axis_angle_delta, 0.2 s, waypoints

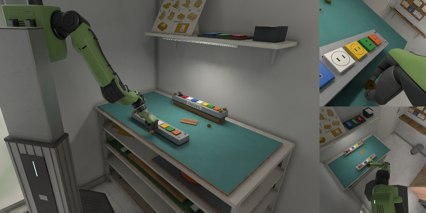R 214 -483 864, 0 -2 -100, -37 -93 2, 9, tips 15 29 124, 16 63 125, 6 44 66, -10 41 58. Base. Camera -814 -738 1483, 90 18 -40, 20 -98 1

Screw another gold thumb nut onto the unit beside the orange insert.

position: -0.2 -1.1 2.4; rotation: -0.27 0.08 0.96 6.6; gripper: 0.0; thumb: 0.1 1.3 -0.4; index: 0.2 -1.3 -0.4; middle: 0.0 0.0 -0.2; ring: 0.0 0.0 -0.1
base: 0.0 0.0 0.0
